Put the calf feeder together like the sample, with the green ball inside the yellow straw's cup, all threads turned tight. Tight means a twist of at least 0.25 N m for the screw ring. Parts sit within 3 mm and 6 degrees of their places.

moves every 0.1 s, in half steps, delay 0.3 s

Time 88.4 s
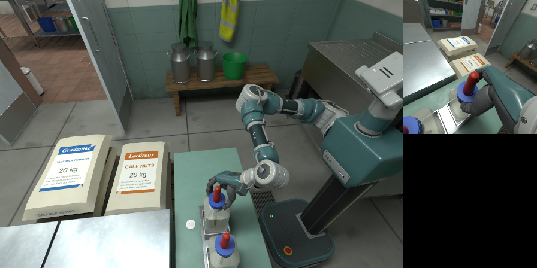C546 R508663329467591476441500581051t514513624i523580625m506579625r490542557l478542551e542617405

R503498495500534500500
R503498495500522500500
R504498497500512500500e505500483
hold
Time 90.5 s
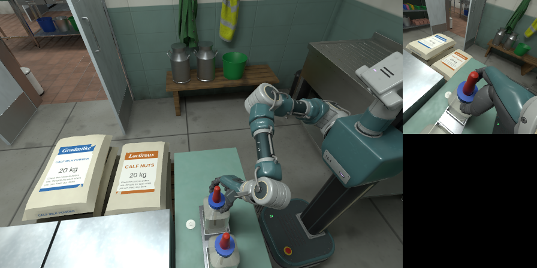C546 R508663329462591485461499592059t515510624i524585625m506584625r490542556l478542551e548606392

R496498503500400500500m501500500r500500502l500500502
R496500501500400498500e501534614
R494500501500400498500r500500502
R494500499500406500500r500500502l500500502
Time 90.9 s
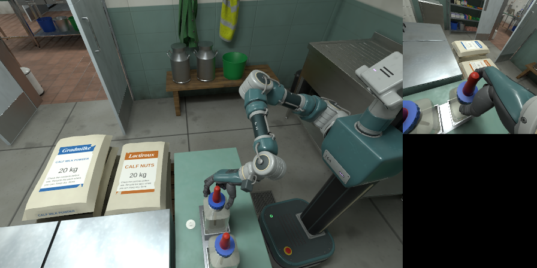C546 R507663330482592465410499544065t515507624i524587625m506586625r490540562l478540556e545608421

R493500497500412500500
R495500495500418500500r500500502
R495498495500420500500l501499501
R495498495500422500500
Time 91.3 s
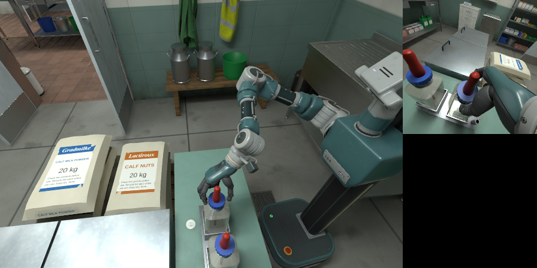C546 R507663330508592462402500478065t515507624i524587625m507586625r490540565l478540558e546617436

R495498495500418500500e476584468
R497500494500412500500
R499502494500410500500
R502500491500414500500
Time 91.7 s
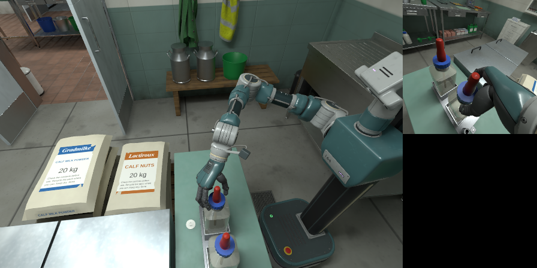C546 R506663330526592470424500435065t515507624i524587625m507586625r490540566l479539560e544624437

R505500493500430500500
R503498495500448500500
R502498498500466502500
R504500497500476502500
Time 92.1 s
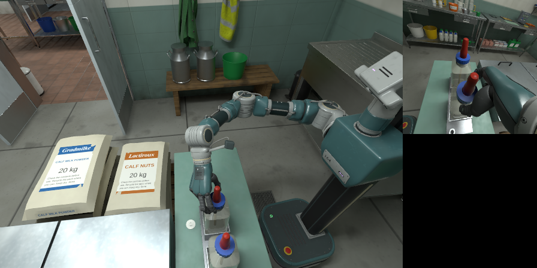C546 R506663329539592490474501404065t515507624i524587625m507586625r490540566l479539560e539636423

hold
R504500497500496500500
R502498500
hold
